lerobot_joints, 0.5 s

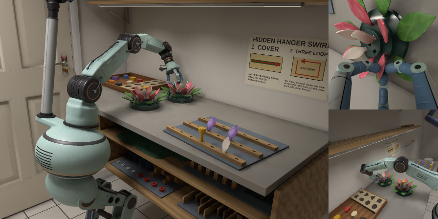R joints -3 44 51 -35 87 -40, 596 -108 75, -14 -57 -81, 61 59 -53, 9, tips 0 -15 133, 10 6 133, -9 6 133. Torso joints 167. Base. Camera -883 -1067 499, 77 55 -32, 59 -81 2
{"j1.pos": -3.2, "j2.pos": 43.9, "j3.pos": 51.2, "j4.pos": -34.9, "j5.pos": 86.8, "j6.pos": -40.1, "grip.pos": 7, "thumb_x.pos": 0.0, "thumb_y.pos": -14.7, "thumb_z.pos": 132.7, "index_x.pos": 10.3, "index_y.pos": 6.1, "index_z.pos": 132.6, "middle_x.pos": -9.5, "middle_y.pos": 6.0, "middle_z.pos": 132.6, "t1.pos": 167.4, "forward.pos": 0.0, "left.pos": 0.0, "turn_left.pos": 0.0}

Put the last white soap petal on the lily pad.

{"j1.pos": -3.4, "j2.pos": 43.8, "j3.pos": 50.8, "j4.pos": -34.9, "j5.pos": 87.3, "j6.pos": -40.2, "grip.pos": 7, "thumb_x.pos": 0.0, "thumb_y.pos": -13.2, "thumb_z.pos": 132.7, "index_x.pos": 11.0, "index_y.pos": 6.7, "index_z.pos": 132.7, "middle_x.pos": -11.7, "middle_y.pos": 7.5, "middle_z.pos": 132.6, "t1.pos": 167.4, "forward.pos": 0.0, "left.pos": -0.2, "turn_left.pos": 0.0}
